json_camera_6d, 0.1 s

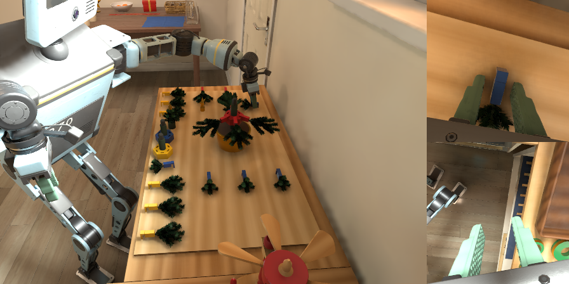R -349 101 612, 0 79 61, 41 56 -72, 34. L 192 -183 1341, 20 76 61, 10 61 -79, 32. Base. Camera 700, 0 -79 -61
{"right": {"position": [-0.349, 0.101, 0.612], "rotation": [0.914, -0.248, 0.322, 0.406, 0.557, -0.724], "gripper": 0.034}, "left": {"position": [0.192, -0.183, 1.341], "rotation": [0.976, -0.215, -0.044, 0.098, 0.607, -0.789], "gripper": 0.032}, "base": [0.000, 0.000, 0.000]}

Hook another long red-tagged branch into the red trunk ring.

{"right": {"position": [-0.349, 0.101, 0.612], "rotation": [0.914, -0.248, 0.322, 0.406, 0.557, -0.724], "gripper": 0.034}, "left": {"position": [0.192, -0.198, 1.335], "rotation": [0.974, -0.224, -0.040, 0.107, 0.606, -0.788], "gripper": 0.036}, "base": [0.000, 0.000, 0.000]}
